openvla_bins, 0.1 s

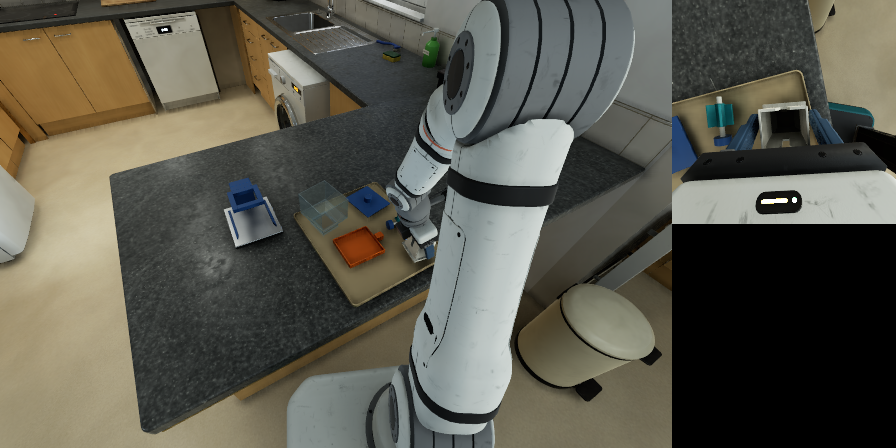R 221 47 764, 34 53 78, 35 70 -63, 72. Camera 1568, 0 -67 -74

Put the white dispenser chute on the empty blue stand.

128 128 128 128 128 128 155
